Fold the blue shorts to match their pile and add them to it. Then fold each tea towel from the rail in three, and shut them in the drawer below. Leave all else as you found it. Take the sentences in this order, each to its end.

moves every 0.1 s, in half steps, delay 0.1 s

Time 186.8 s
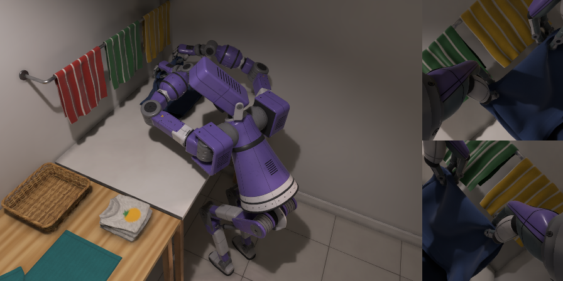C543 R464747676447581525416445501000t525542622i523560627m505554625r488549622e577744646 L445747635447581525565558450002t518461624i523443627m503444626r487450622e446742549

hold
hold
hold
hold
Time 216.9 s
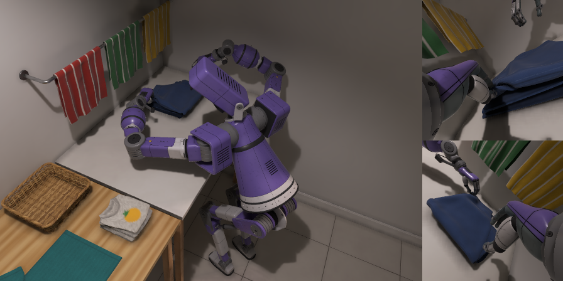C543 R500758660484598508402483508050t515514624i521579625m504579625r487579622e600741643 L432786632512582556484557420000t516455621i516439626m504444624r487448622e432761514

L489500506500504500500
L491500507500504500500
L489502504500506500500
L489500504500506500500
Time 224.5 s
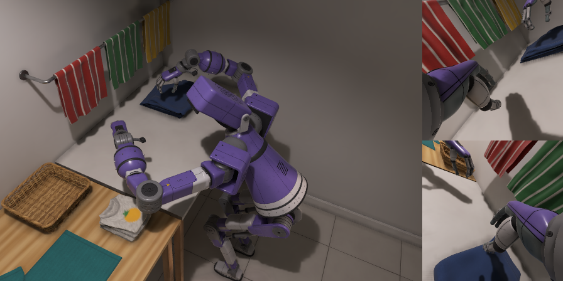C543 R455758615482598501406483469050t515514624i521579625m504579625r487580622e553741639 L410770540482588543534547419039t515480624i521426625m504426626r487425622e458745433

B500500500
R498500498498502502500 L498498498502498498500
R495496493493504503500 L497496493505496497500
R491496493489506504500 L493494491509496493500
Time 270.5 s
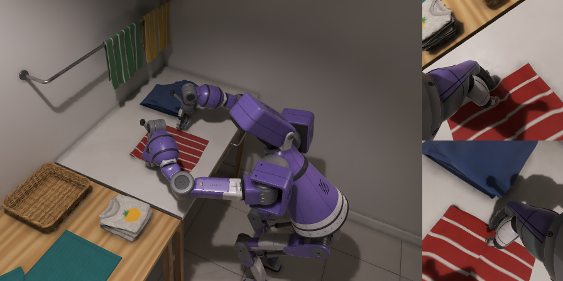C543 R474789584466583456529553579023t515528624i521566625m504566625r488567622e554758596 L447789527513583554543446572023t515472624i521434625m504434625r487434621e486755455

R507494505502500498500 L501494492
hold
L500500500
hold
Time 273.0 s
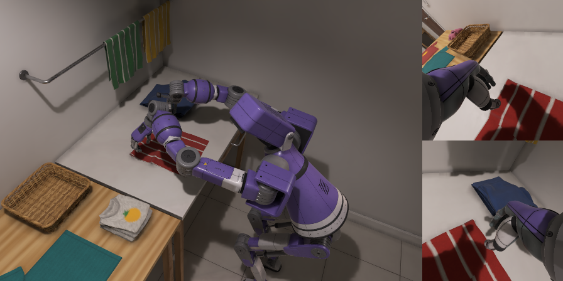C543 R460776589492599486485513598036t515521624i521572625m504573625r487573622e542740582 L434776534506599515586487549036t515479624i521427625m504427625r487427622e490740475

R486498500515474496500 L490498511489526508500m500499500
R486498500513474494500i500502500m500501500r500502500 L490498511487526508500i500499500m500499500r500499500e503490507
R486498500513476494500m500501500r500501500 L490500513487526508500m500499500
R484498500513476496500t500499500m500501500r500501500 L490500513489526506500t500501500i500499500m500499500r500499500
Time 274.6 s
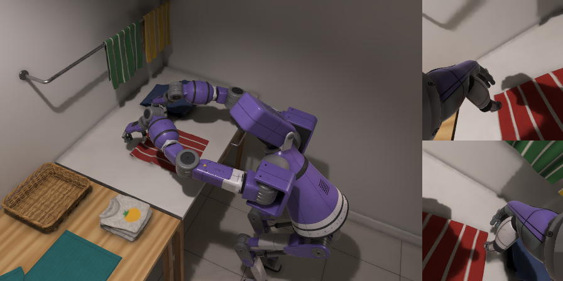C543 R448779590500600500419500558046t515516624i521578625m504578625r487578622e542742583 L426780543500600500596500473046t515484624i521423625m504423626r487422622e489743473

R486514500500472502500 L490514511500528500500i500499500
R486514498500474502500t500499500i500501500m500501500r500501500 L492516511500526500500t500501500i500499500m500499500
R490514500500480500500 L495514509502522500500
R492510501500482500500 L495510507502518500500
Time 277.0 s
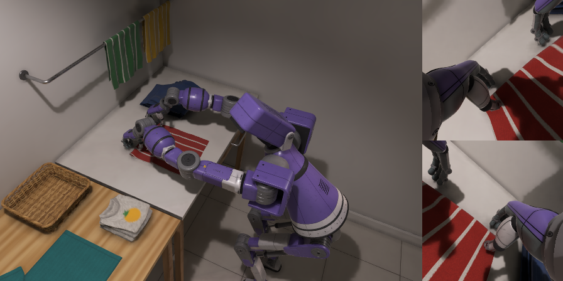C543 R442794591503600499405503530042t515519624i521575625m504576625r487576622e538750577 L422794547503600499583497445041t515481624i521425625m504425625r488424622e491751479

hold
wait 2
R500502500 L500502500
R500504500 L500504500
R500506500 L500506500
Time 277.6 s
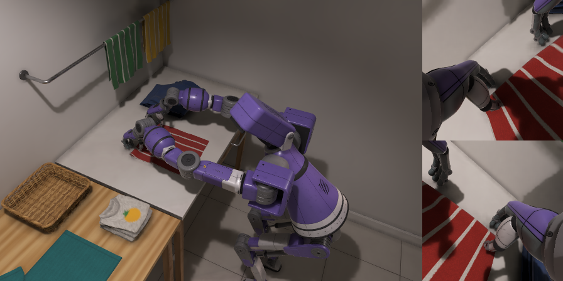C543 R441795590503600499405503530042t515518624i521575625m504576625r487576622e538751577 L422795547503600499583497445042t515481624i521425625m504425625r488424622e491751479

R500506500 L500506500
R500508500 L500506500
R500508500 L500506500
R500506500 L500506500
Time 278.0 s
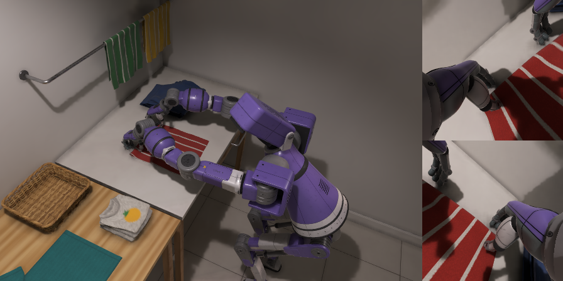C543 R441796590503600499405503530042t515518624i521575625m504576625r487576622e538751577 L422796547503600499583497445042t515481624i521425625m504425625r488424622e491752479

R500506500 L500506500
R500506500 L500506500
R500506500 L500506500
R500508500 L500508500498500500500
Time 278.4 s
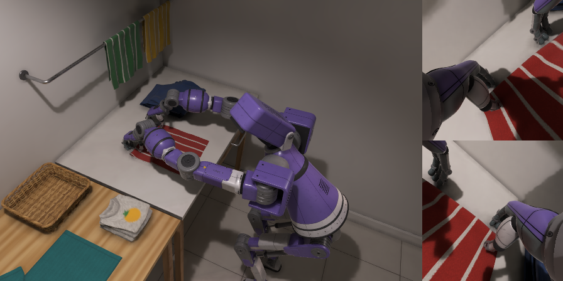C543 R441797590502600499405503530042t515518624i521575625m504576625r487576622e538752577 L422797547503600499583497445041t515481624i521425625m504425625r488424622e491752479

R502508500498500498500t500502500i500498500m500497500r500498500 Lt500498500i500502500m500502500r500502500
Rt500505500i500497500m500498500r500494500 L500508498t500495500m500501500r500506500
R502508498t501512498i500493499m500496499 L502508498t501488498i500506499m500503499
R504508499t502522494i499486497m500494498r500495500 Lt502478495i500513498m501506499r500504500
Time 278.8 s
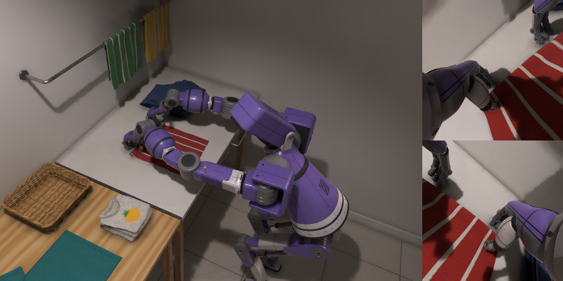C543 R441797590502600499405503530038t515521624i521575625m504574625r487572622e538752577 L422797547502600499583497445038t515478624i521425625m504426625r488428622e491752478

R504508499t502523494i499485497m500493498r500497500 L505508497t502477493i500516497m501508498r500503500
R504506499t502521493i499486497m500492499r500496500 Lt502478492i499516496m500509498r500504500
Rt501514495i500490497m500493499r500495500 Lt501487496m500508499r500505500
R504504501t500506498i500493499m500494500r500494500 L502504498t500495499i500506499r500506500
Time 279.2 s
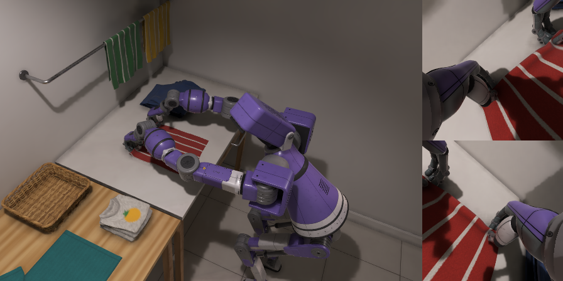C543 R442798590503600498405503530003t517545618i520560622m504566623r487568622e539752578 L423798547503600498583497445002t517455618i521441622m504434623r488432622e491753477

R504504501t500504499i500494499r500495500 L504504499t500497500m500503501r500505500
R504506499t500502500r500496500 L504506499t500499501i500506500m500502501r500504500
Rt499501500i500495499m500498500r500496500 Lr500504500
R504508501t499500501 L502508498t500499500i500505499m500502500r500504500
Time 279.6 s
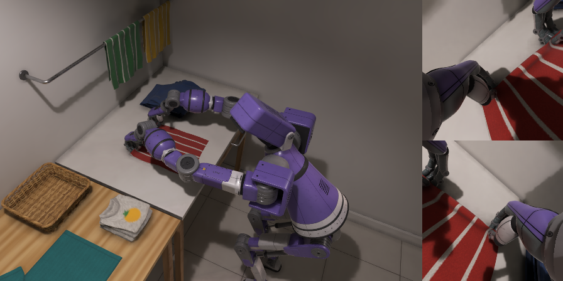C543 R443798590503600498405503530000t517545619i520559623m504561623r487561622e539753579 L423798547503600499584497445000t517454619i521441623m504440623r488438622e491753477

R504508501t500503500i500494499m500498500 L505510497t500498500i500506499m500502500r500504500
R504508499t501509497i500491498m500496500r500499500
Rt501513494i500488496m501495499r500498500 L505508497t500495499i500507498m500502500
R504510499t502517492i500485495m501494498 Lt501488495i499512496m500504499r500501500
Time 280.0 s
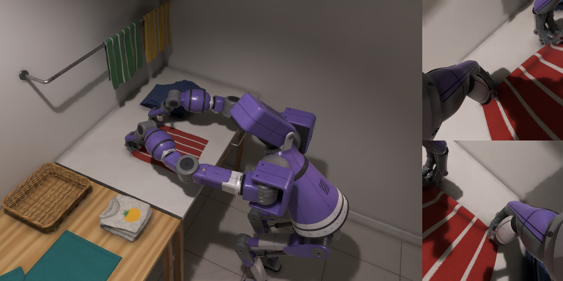C543 R443798590502600498405503530000t517545620i521559624m504558624r487558622e540753580 L424797546502600499584497445000t517455620i521441624m504442624r488443622e490753475

Rt502519491i499484494m500494498r500498500 L504510499t501485493i499514495m500506498r500502500
R504508499t502521489i499482493m500493497r500498500 L505510497t502480489i499517493m500506497
R504508499t502522488i498481492m500493497r500498500 Lt502479489i499519493m500506498r500502500
R504508499t502523488m501493497r500498500 L503508496t503478488i499519492
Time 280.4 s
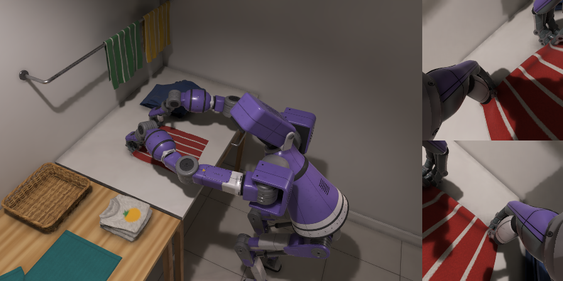C543 R444798589502600498405503530000t517546620i522559624m504557624r487556622e540753581 L425797546502600499583497445000t517454620i520441625m504445623r488445622e490753474

Ri498480492m500493497 L503508496t503478488i500520492m501506498
Rr500499500 L501510496t504477487i501521491m501507497r500502500
R502510502t504523487i501479492m500492497r500499500
Rt504524487r500498500
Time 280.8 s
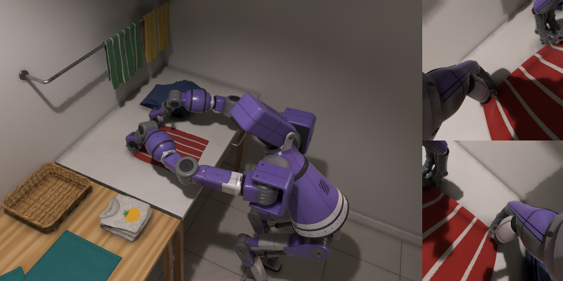C543 R444797589502600498405503530000t515546621i519559625m503556624r487554622e541753581 L425797546503600499583497445000t516453620i519441625m505446623r488447622e490754474

R502510502m501491496
Ri500479491
Rt504525486i500478491
hold
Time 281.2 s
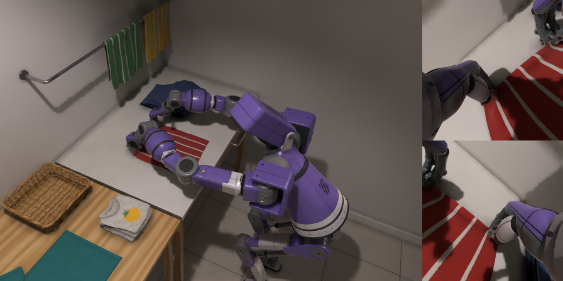C543 R444797589502600498405503530000t515545621i518558625m503556624r487553622e541753582 L425797546503600499583497445000t516454621i517441625m504446623r488447622e490754474

hold
R500508500t503526486m501491496r500499500
hold
hold
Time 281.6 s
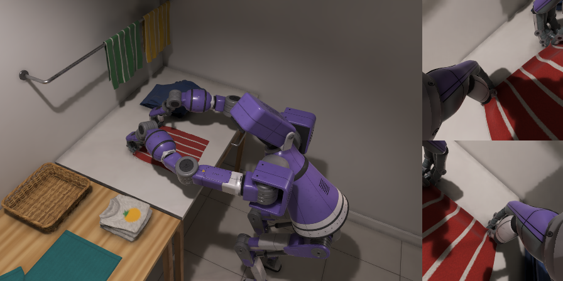C543 R444797589503600498405503530000t517546621i526555625m504555624r487552622e541753582 L425797546503600499583497445000t517453620i516441625m504446623r488447622e490754474

Rm501491496r500499499
Lt503477487
Rr500499500
hold
Rt502526485 L500508498
R500504498 L498504498
R503500496 L498500498
R505492497 L498492498
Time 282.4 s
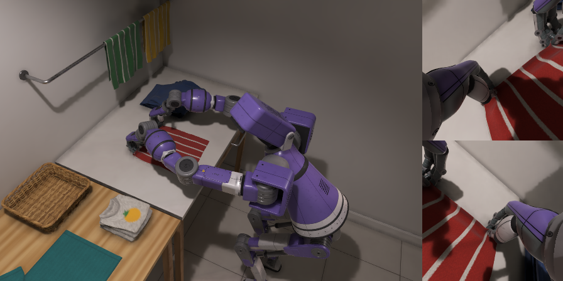C543 R445797589503600498405503530000t517546621i526555625m504555625r487551622e541753582 L425797546503600498583497445000t517453620i516441625m504447623r488448622e490753474

R507482497 L501482496
R509472497 L503474496
R509472497 L505472497
R509474497502500500500 L507472497
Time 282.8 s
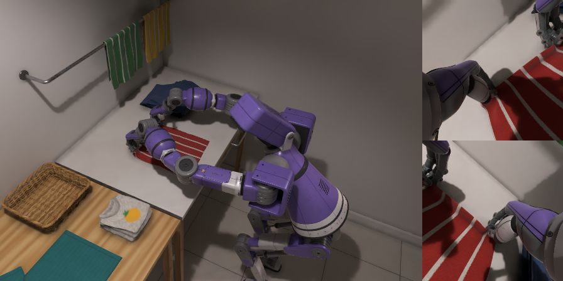C543 R446793588503600499405503530000t517546621i526555625m504555625r487550622e543751584 L426793545503600498583496445000t517453620i516441625m504447623r488448622e489751473

R509474497 L507474495500500502500
R511474496502500502500 L509476493502500502500
R511474496 L509476493502500502500
R511474496500500502500 L511474494
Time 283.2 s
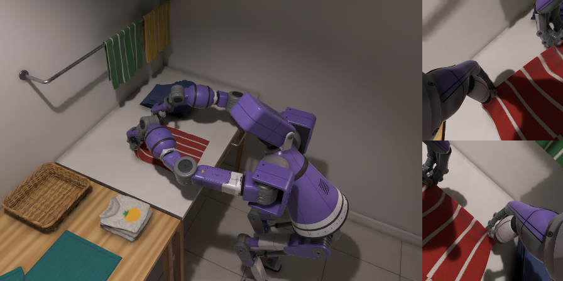C543 R448788587502600500405502530000t517546621i526555625m504555625r487550622e544750586 L427788544502600499583498445000t517453620i516441625m504447623r488448622e489750470

R511476496500500502500 L511476494500500502500
R509482497 L509482495
R507488497 L505488495
R504494499500500500500 L502494498502500500500
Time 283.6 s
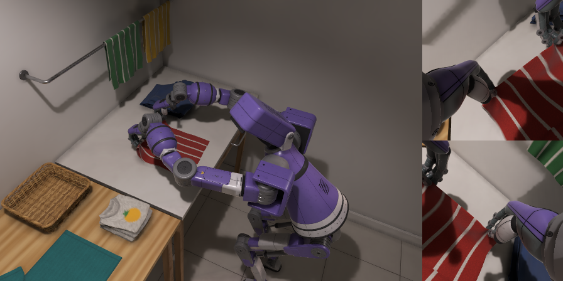C543 R450783586501600500405501530000t517546621i526555625m504555625r487550622e546748589 L429783543500600499583499445000t517453620i516441625m504447623r488448622e488748467

hold
L500502500500500500500
hold
hold
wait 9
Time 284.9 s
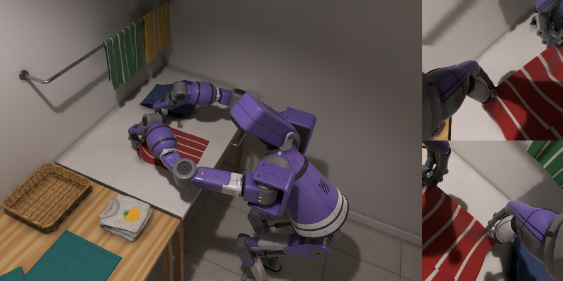C543 R450783586501600500405501530000t517546621i526555625m504555625r487550622e546748589 L430783543500600500583500445000t517453620i516441625m504447623r488448622e488748466

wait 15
Rm500491495
hold
hold
hold
hold
hold
R502496500 L500494500
R502490500 L500488500
R502482500502500502500 L502482498
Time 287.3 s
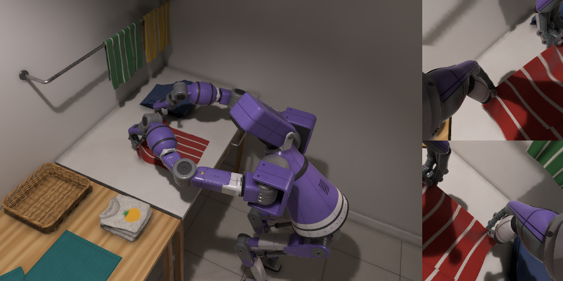C543 R450782586501600500405501530000t517546621i526555625m503555624r487550622e547748589 L430782543500600500583500445000t517453620i516441625m504447623r488448622e488748467

R502476498 L504478499500500502500
R507472497502498502500 L507472497502500502500
R509470495500498502500 L509468497502500502500
R511468496500500502500m502491496 L511466496502500502500
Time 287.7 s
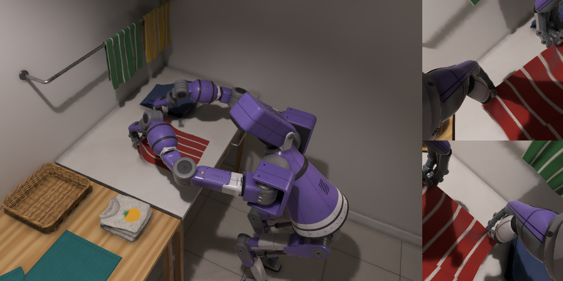C543 R451777586499600501404499530000t517546621i526555625m503555624r487550622e548746590 L431777543499600500583501445000t517453620i516441625m504447623r488448622e487746465

R513466494501500504500 L513468494502500502500
R515468494e514482514 L515470494502500502500e499482484
R515474492 L517472493
R520476491500500502500t502526486 L522474491500502502500
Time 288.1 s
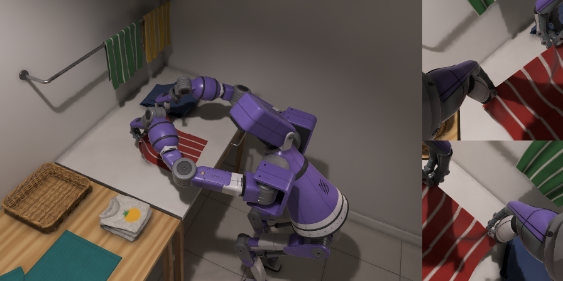C543 R454770584497600502405497530000t517546621i526555625m505555624r487550622e550742592 L434770542497600501583503445000t517453620i516441625m504447623r488448622e487742462

R524476488502498502500 L524476490502502502500
R528478486502498502500 L528478486502502502500
R531480485t502526485i493480491m500490495r500499500 L531480485502502502500
R533484485500498502500 L533484485
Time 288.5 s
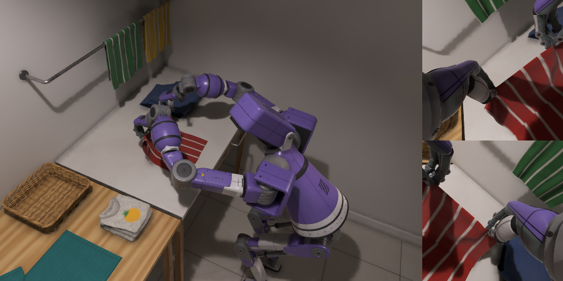C543 R458766582495600503404495529000t518547621i526555625m505555625r487550622e553741595 L438766540495600502583505444000t517453620i516441625m504446623r488448622e486742458

R535486483502498502500 L535486483500500502500
R535490485502498502500i496478490 L533490483500502502500
R533492485502498502500 L533494485502502502500
R533496485500498502500 L533496485502502502500
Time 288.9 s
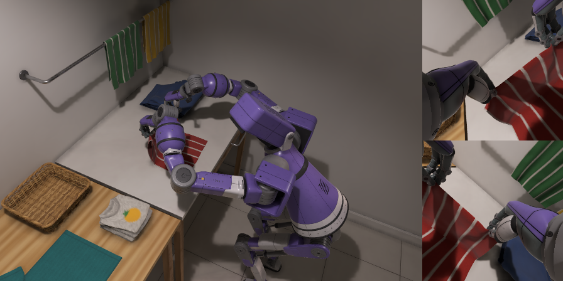C543 R466763578493600504404492528000t515547621i521557626m504554624r487549622e559741600 L446763536493600503582507443000t517453620i516441625m504446623r488448622e486742451

R535498483500498502500e527498518 L535496483502502502500e500498472
R535498483502498502500 L535498483500502502500e502494472
R535498483502498502500 L535500483500502502500
R535502485502498502500 L535502483502502502500
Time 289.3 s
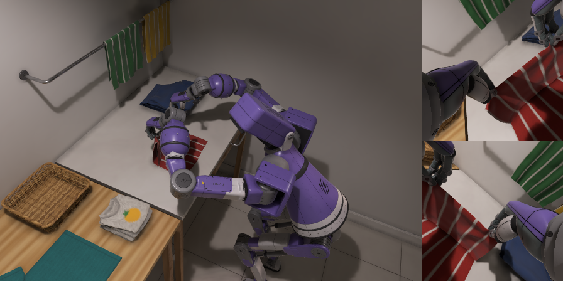C543 R473762575490599505404489526000t515547621i520557626m504554624r487549622e564741603 L454762533491599504581510442000t517453620i516441625m504446623r488448622e486741445

R535506485 L533504483502502502500
R535506485502498502500 L533504483
R533506485 L531506485500500502500
R520504491 L520506491
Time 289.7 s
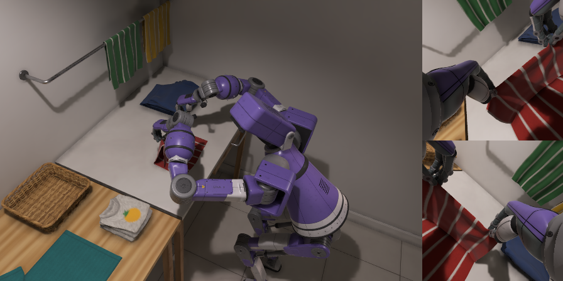C543 R481763571488599506404487525000t515547621i520558626m504554624r487549622e568742606 L461763529489599505580512441000t517453620i516441625m504446623r488448622e487743440

hold
hold
hold
hold
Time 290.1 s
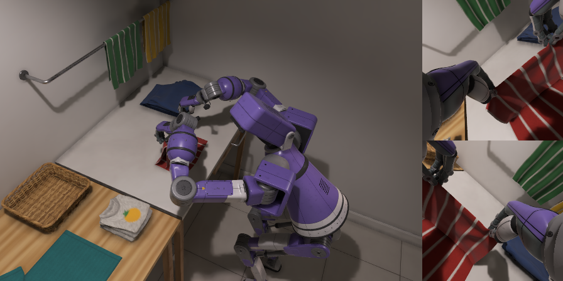C543 R482764571488599506404487525000t515547621i520558626m504554624r487549622e569742606 L462764529488599505580512442000t517453620i516441625m504446623r488448622e487743440

hold
hold
hold
hold
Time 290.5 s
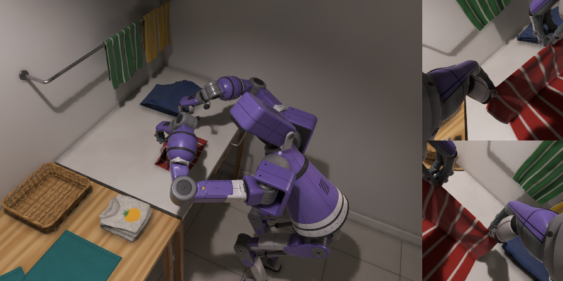C543 R482763571489599506404487525000t515547621i520557626m504554624r487549622e569742606 L462764529488599505580512442000t517453620i516441625m504446623r488448622e487743440

hold
hold
hold
hold
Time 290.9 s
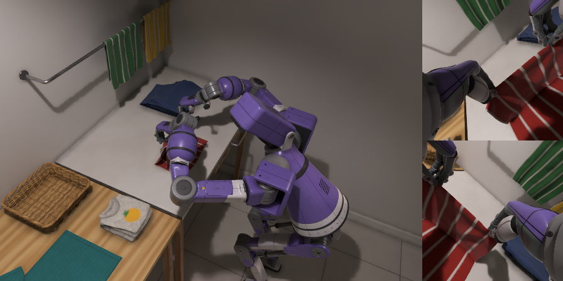C543 R482763571489599506404487525000t515547621i520557626m504554624r487549622e569742606 L462763529488599505580512442000t517453620i516441625m504446623r488448622e487743440

R513504494502500502500 L513504494502502502500
R526508488501498504500 L526508488
R535512485 L533512483502502502500
R532514487502498502500 L533514483501502504500
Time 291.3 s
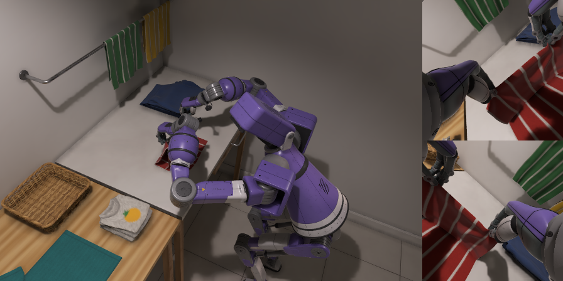C543 R486764569486599506404485524000t515547621i520557626m504554624r487549622e572743608 L466765527487599506579514441000t517453620i516441625m504446623r488448622e487744437

R530518487502498502500 L531518485
R530522487502496502500 L528520486500502502500
R530524487502496502500 L528522486500504502500e503504480
R528524486502498502500e515508506 L528524486501504504500
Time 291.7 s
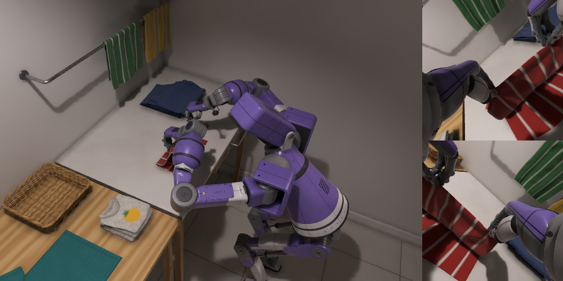C543 R492768566484598507404483522000t515547621i520557626m504554624r487549622e576746610 L472768524485599507578516440000t517453620i516441625m504446623r488448622e488746433

R526524488502498502500e517504507 L526524488
R524522490502498502500 L524524488500502502500
R524528490 L522526487500502502500
R522528489502498500500 L522528489
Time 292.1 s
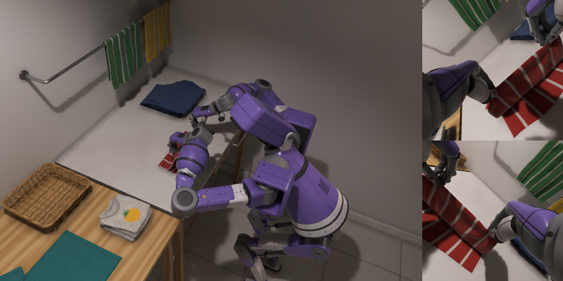C543 R498774563482598508404481520000t515547621i520557626m504554624r487549622e579748611 L478774521482598508576519438000t517453620i516441625m504446623r488448622e489748429

R522530489502496500500 L522532489500502500500
R522532491 L520532491500504502500
R519532493500496500500 L518532491500504502500
R517532493 L517532493
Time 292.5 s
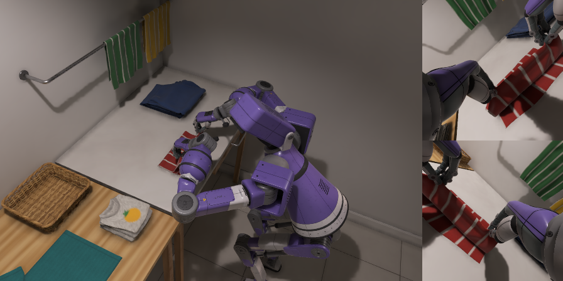C543 R502779561482598509404481519000t515547621i520557626m504554624r487549622e581750612 L482779519482598508575519437000t517453620i516441625m504446623r488448622e489751427

R515534492500498502500 L517532493500502500500
R515534492 L513534492
R513532494 L513534492
R511530496 L511530494
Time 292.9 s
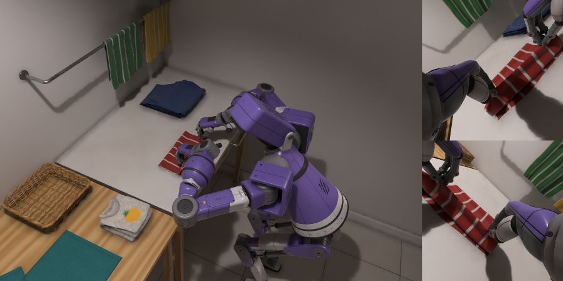C543 R506787560481598508404480517000t515547621i520557626m504554624r487549622e584755612 L485787517481598509574520436000t517453620i516441625m504447623r488448622e490756425

R509526495 L509524495e503506496
R507522497 L507522497
R506516499 L504516499
R504512499e502498500 L504512499
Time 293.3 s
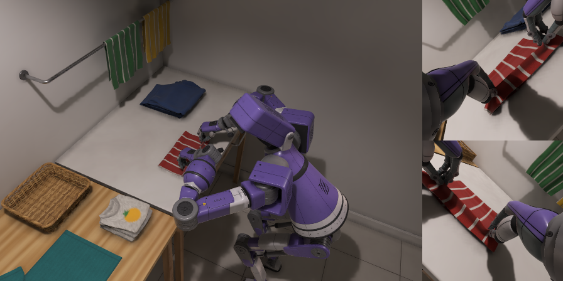C543 R507792559481598508404480517000t515547621i520557626m504554624r487549622e585758612 L487792517481598509574520436000t518453620i516441625m504447623r488448622e491758425

L502506498
R500502500
hold
hold
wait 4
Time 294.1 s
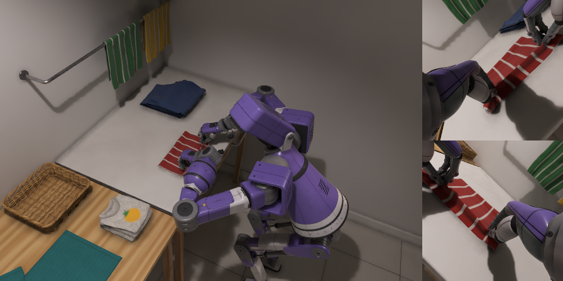C543 R508794559481598508404480517000t515547622i520557626m504554624r487550622e585757612 L488794516481598509574520436000t518453620i517441625m504448623r488448622e491759424

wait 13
Rt505525486m501491496 Lt501481490i503520493
Rt503517492i500483493m501494498r500502500 Lt500484492i503518494m500503499
Rt501500500i501494498m500501500r500507500 Lt499491496i503515495m500501500r500498500
R502500500502500500500t500490502i501499499m500503500r500508500 Lt497503501i503507498m500495502r500495500
Rt500485502i500504499m500508500r500510500 Lt496514503i503498499m500491502r500492500
Rt500488502i500502499m500504500r500503500 Lt495513504i502500500m500493502r500494500
Rt500490501i500507500m500506501r500506500 L502500500t497515503i501493501m500492501r500493500
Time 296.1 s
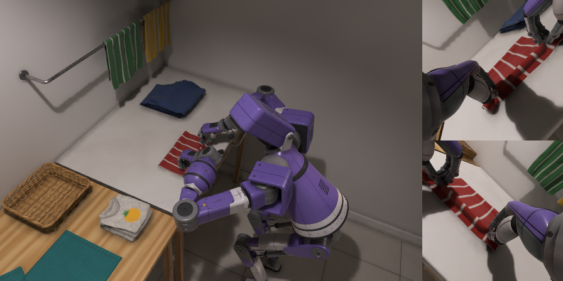C543 R508794559481598509404480517004t515538623i521557625m504558625r487558622e585757612 L488794516481598509574520436000t517458622i520442625m504444624r488443622e491759424

R500500498t500496500i500504500r500504500 Lt499506501i500497501m500497501r500496500
Rt500495500i500506500m500505500r500507500 Lt500506500i500494500m500494500r500494500
R500498498500500498500t500498500i500503500m500503500r500503500 L500498498t501500500i500499500m500499500r500499500
R502492500t500497500i500503500m500503500r500504500 L502492498t500503500i500496500m500496500r500496500
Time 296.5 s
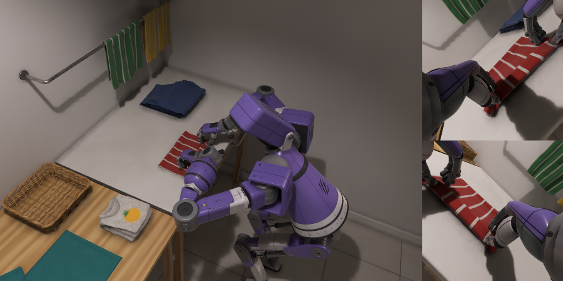C543 R508794558481598509404479517020t515529624i521564625m504564625r487564622e585757612 L488794516481598509574520436019t515471625i521437626m504436625r488436622e491759424

R502488500i500503500m500503500r500503500 L502488498t500501500i500499500m500498500r500499500
R502484498t500498500 L502484498t500503500i500497500m500497500r500497500
R502484498498500498500t500497500i500502500m500503500r500502500 L502484498498500498500t500501500i500499500m500499500r500499500
R502484498 L502484498t500503500i500497500m500498500r500497500
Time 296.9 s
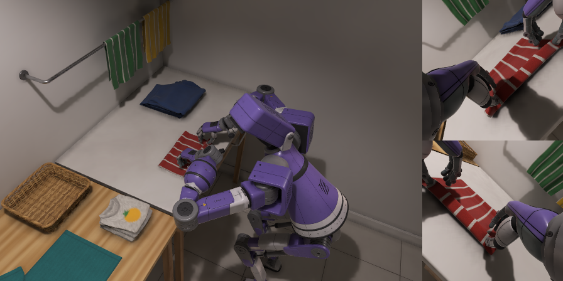C543 R508791558482598509403480517027t515526624i521568625m504568625r487569622e584756612 L488791516482598509574520436025t515473625i521433626m504433625r488432622e491757424

R502484500i500502500r500502500 L502484500t500502500i500499500r500499500
R498478502498502498500 L496478501500498498500t500503500i500498500m500498500r500498500
R493470507499504496500t500498500i500502500m500501500r500502500 L490470502499496496500
R489466508497506495500 L486466502499496494500t500502500i500498500m500498500r500498500
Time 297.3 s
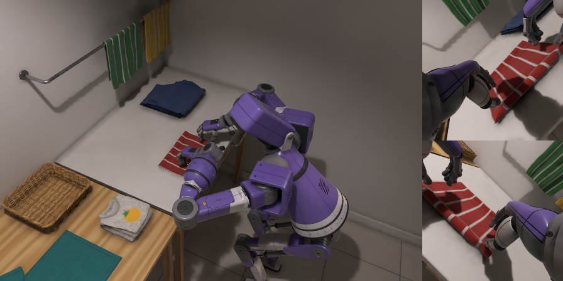C543 R508787558484598508403482518031t515524624i521570625m504570625r487571622e583753612 L488787516483598508575518437030t515476625i521431626m504431625r488430622e490754425

R488466510497506495500i500501500m500502500 L486466502499496496500
R488466510497504495500r500501500 L486466502499494496500t500502500i500498500m500498500r500498500e497474508
R491470509498504498500 L488470502499494496500
R495482505 L494482501
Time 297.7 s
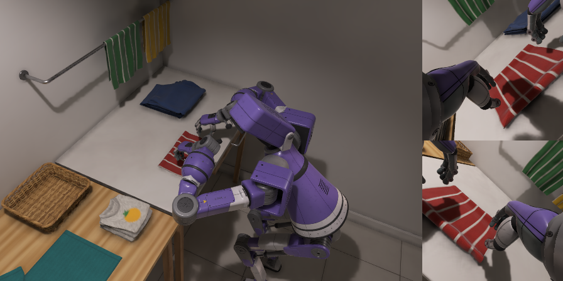C543 R506779561487599507403486522034t515523624i521571625m504572625r487572622e581749612 L485779516486599506578515439034t515478625i521429626m504429625r488428622e489750427

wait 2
R500500500
Rt500499500i500501500
R497496504496502499500 L496498501502498498500
R497494508493504503500m500501500r500501500 L493494503507496497500i500499500m500499500r500499500
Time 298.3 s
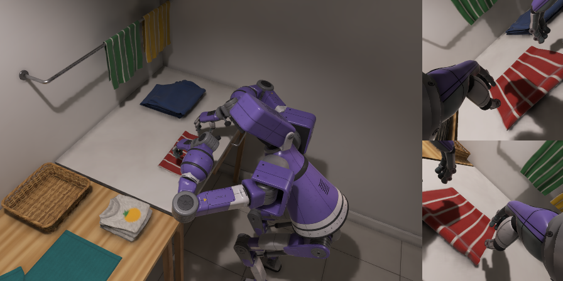C543 R506778561487599506404486523035t515522624i521572625m504572625r487572622e581749612 L485778516487599506579514440035t514478625i521428626m504428625r488428622e489749427

R494490513491506505500t500499500 L489490504511494496500
R493486517489508508500t500498500i500501500m500502500r500501500 L487486506513492496500t501502500i500499500m500499500r500499500
R490484523484512510500r500501500 L484484510517490495500m500499500r500499500
R490482527482514511500t500498500i500502500r500502500 L482480511519488493500t500502500i500499500m500499500r500499500
